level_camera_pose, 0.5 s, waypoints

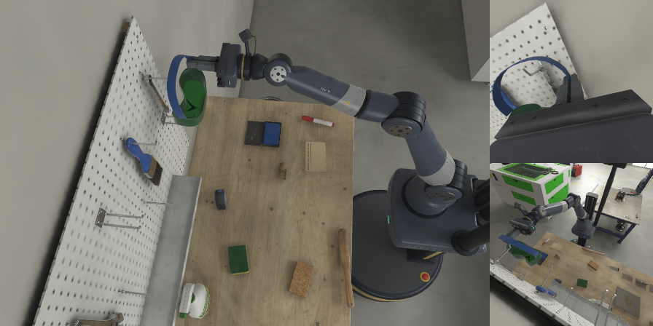R -188 777 625, -99 -5 12, 11 12 99, 3. Camera 2298, -6 91 40, 100 7 0
R453694406401495512511512599003

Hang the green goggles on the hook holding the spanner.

R445700408401494512511513598000
